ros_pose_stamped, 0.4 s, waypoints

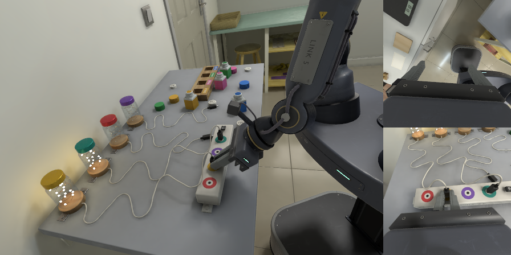R 454 -55 884, 67 -38 -64, -50 -87 -1, 12. L 334 339 1073, 0 0 -100, 0 -100 0, 110. Base. Camera 542 347 1296, -9 -81 -58, -95 24 -19
right_pose: {position: {x: 0.4537, y: -0.0547, z: 0.8838}, orientation: {x: 0.875, y: -0.234, z: 0.410, w: 0.106}}
right_gripper: {position: 0.0118}
left_pose: {position: {x: 0.3342, y: 0.3391, z: 1.0732}, orientation: {x: 1.000, y: 0.000, z: -0.001, w: 0.001}}
left_gripper: {position: 0.1100}
base: {forward: 0.0000, left: 0.0000, turn_left: 0.000}

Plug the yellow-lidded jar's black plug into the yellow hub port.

right_pose: {position: {x: 0.4531, y: -0.0548, z: 0.8840}, orientation: {x: 0.876, y: -0.234, z: 0.409, w: 0.107}}
right_gripper: {position: 0.0258}
left_pose: {position: {x: 0.3338, y: 0.3391, z: 1.0732}, orientation: {x: 1.000, y: 0.000, z: -0.001, w: 0.000}}
